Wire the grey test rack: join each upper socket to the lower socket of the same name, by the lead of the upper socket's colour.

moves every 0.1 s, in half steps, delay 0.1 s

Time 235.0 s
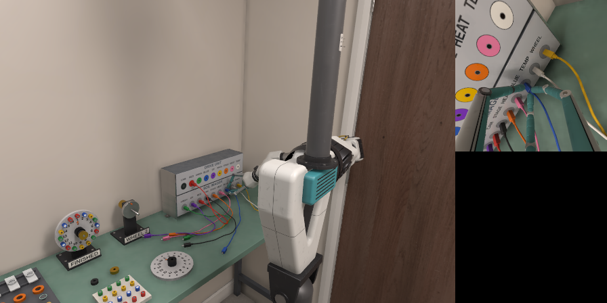C518 R507668610442562554545579458013t500478699i508504700m493504701e622587533

Ri477504492m524503492
Ri476499491m522500492
Ri490505495m503506496
Ri497506496m493509497
Ri503506497m492506498
Ri507503497m489502497
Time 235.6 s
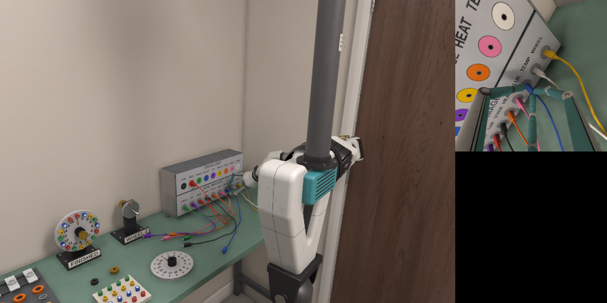C518 R507668610442561554545579458018t500478699i507509699m492511700e622587533

Ri508497500m496494499
Ri503495501m502494500
Ri499495502m505495501
Rm504497501
hold
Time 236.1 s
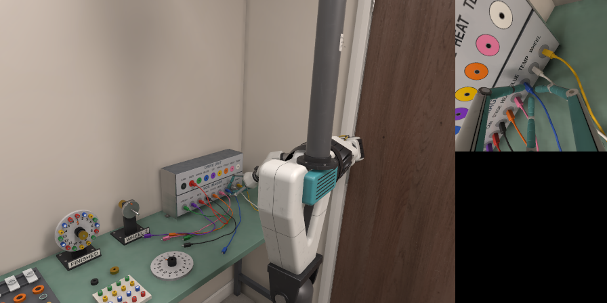C518 R508668610443562554545579458023t500478699i513508699m487508699e622587533

hold
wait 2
Re503516495
Re507526490
Re509538484
Re511544481
